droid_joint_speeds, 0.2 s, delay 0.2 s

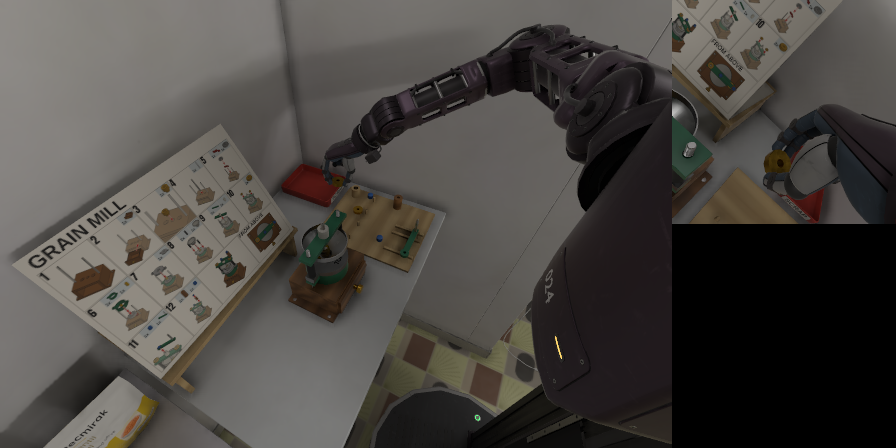R joints 15 81 -40 105 49 -32 44, 451 -387 233, 7 7 -100, 100 -7 6, 22, tips 13 21 105, 20 54 105, 5 55 106, -8 34 48, -18 34 43. Torso joints 851. Base. Camera 262 182 742, 22 -63 -74, -96 -29 -4

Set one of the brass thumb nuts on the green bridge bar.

[0.28, -0.28, -0.33, 0.36, -0.51, -0.59, 0.43, 0.91, 0.000, 0.000, 0.000, 0.000, 0.000, 0.000, 0.000, 0.000, 0.000, 0.000, 0.000, 0.000, 0.000, 0.000, 0.000, 0.004, 0.000, 0.000, 0.00]
